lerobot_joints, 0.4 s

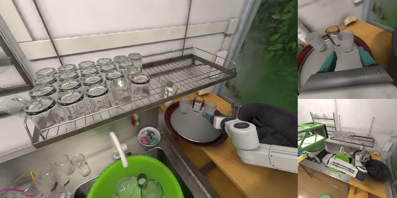R joints 79 78 -128 101 -13 -44 -70, 891 -283 533, 83 -29 -48, -33 -94 0, 69. Torso joints 610. Base. Head -15 38. Camera 526 172 1014, 76 -21 -62, -26 -97 0
{"j1.pos": 78.6, "j2.pos": 78.4, "j3.pos": -128.2, "j4.pos": 100.9, "j5.pos": -13.5, "j6.pos": -44.5, "j7.pos": -70.0, "grip.pos": 73, "t1.pos": 610.2, "forward.pos": 0.0, "left.pos": 0.0, "turn_left.pos": 0.0, "pan.pos": -15.1, "tilt.pos": 38.0}

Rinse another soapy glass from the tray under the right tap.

{"j1.pos": 76.7, "j2.pos": 77.8, "j3.pos": -127.3, "j4.pos": 97.1, "j5.pos": -12.8, "j6.pos": -42.6, "j7.pos": -69.9, "grip.pos": 73, "t1.pos": 610.2, "forward.pos": 0.1, "left.pos": 0.1, "turn_left.pos": 0.0, "pan.pos": -15.1, "tilt.pos": 38.0}
